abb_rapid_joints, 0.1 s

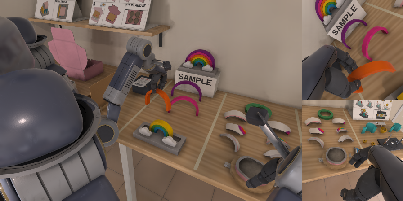R joints 83 53 -55 111 67 -89 24, 443 -341 211, 6 37 -93, 99 -17 0, 58, tips 15 10 124, 23 83 125, 6 83 125, -10 40 66, -22 39 59. L joints -44 45 36 105 -45 -102 -2, 503 153 187, -5 9 -99, -96 -29 2, 18, tips 14 -29 124, 23 -62 125, 7 -62 125, -10 -43 55, -22 -41 51. Torso joints 568. Base. Camera 101 -403 576, 46 70 -55, 83 -56 -1
T_ROB_R: MoveAbsJ [82.9,52.8,-54.6,110.8,66.9,-88.8,24.1], vmax, fine, tool0;
T_ROB_R: g_MoveTo 58.4;
T_ROB_R: Set_thumb [14.7,9.8,124.2];
T_ROB_R: Set_index [23.4,83.2,125.4];
T_ROB_R: Set_middle [6.5,83.1,125.0];
T_ROB_R: Set_ring [-9.8,40.4,65.8];
T_ROB_R: Set_little [-21.6,39.2,59.4];
T_ROB_L: MoveAbsJ [-44.3,45.2,36.1,105.5,-45.3,-102.0,-1.8], vmax, fine, tool0;
T_ROB_L: g_MoveTo 18.1;
T_ROB_L: Set_thumb [14.5,-28.8,123.6];
T_ROB_L: Set_index [23.0,-61.8,125.2];
T_ROB_L: Set_middle [6.8,-62.0,125.1];
T_ROB_L: Set_ring [-9.7,-42.7,55.4];
T_ROB_L: Set_little [-21.9,-41.5,50.6];
Set_torso [567.6];
Set_base [0.0,0.0,0.0];

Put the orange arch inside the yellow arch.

T_ROB_R: MoveAbsJ [82.8,52.9,-54.5,110.8,67.1,-88.8,24.2], vmax, fine, tool0;
T_ROB_R: g_MoveTo 58.1;
T_ROB_R: Set_thumb [14.8,9.8,124.2];
T_ROB_R: Set_index [23.4,83.4,125.4];
T_ROB_R: Set_ring [-9.8,41.1,65.1];
T_ROB_R: Set_little [-21.3,38.8,59.1];
T_ROB_L: MoveAbsJ [-50.6,48.8,33.4,98.1,-55.4,-106.2,7.1], vmax, fine, tool0;
T_ROB_L: g_MoveTo 3.0;
T_ROB_L: Set_thumb [17.6,-56.8,112.6];
T_ROB_L: Set_index [21.1,-47.5,120.0];
T_ROB_L: Set_middle [5.2,-47.6,118.6];
T_ROB_L: Set_ring [-9.8,-42.0,56.0];
T_ROB_L: Set_little [-21.4,-41.0,51.0];
Set_torso [566.5];
Set_base [0.0,-0.1,0.0];
